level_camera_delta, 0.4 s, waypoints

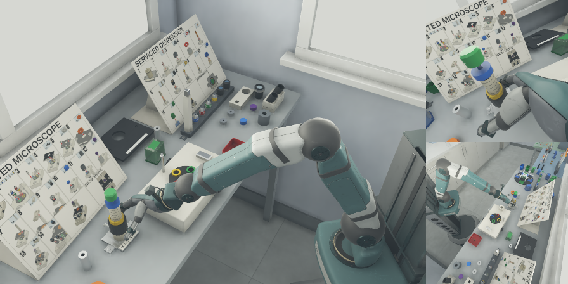R -246 996 729, -62 56 -55, -45 32 83, 96, tips 15 -3 124, 26 109 122, 9 112 123. Base. Camera 1930, 0 68 73, 100 -1 0

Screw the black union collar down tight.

R513500507500501499481t500500500i497478504m497468502 B500500501
